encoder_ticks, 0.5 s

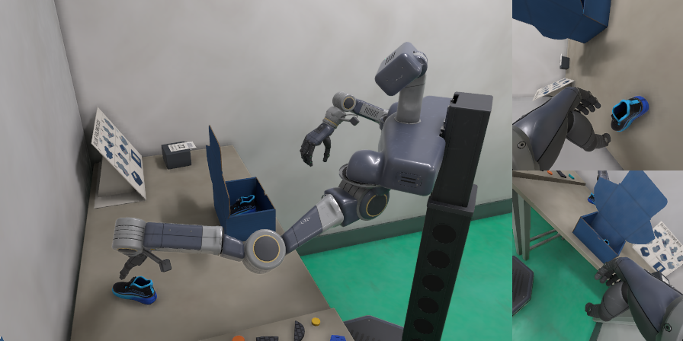R joints 79 80 -66 124 102 -79 -11, 355 -198 133, 0 0 -100, 57 82 0, 50, tips 15 14 124, 21 79 125, 4 80 125, -13 80 122, -27 82 109. L joints 55 81 -47 28 89 -88 -123, 600 534 81, 50 16 -85, -18 98 8, 54, tips 15 -12 124, 21 -81 125, 4 -81 125, -13 -82 121, -27 -84 109. Torso joints 472. Base. Camera -124 1134 816, 43 -78 -46, -88 -48 -2
2952,2961,1298,3458,3211,1152,1928,50,15,14,124,21,79,125,4,80,125,-13,80,122,-27,82,109,2672,2968,1508,2366,3064,1045,653,54,15,-12,124,21,-81,125,4,-81,125,-13,-82,121,-27,-84,109,472,0,0,2048

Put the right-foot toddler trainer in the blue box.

2952,2961,1298,3458,3211,1152,1928,50,15,14,124,21,80,125,4,80,125,-13,80,122,-28,82,109,2667,2911,1511,2354,3043,1088,612,68,15,-5,124,21,-89,125,4,-88,125,-13,-89,121,-27,-89,109,472,0,0,2048
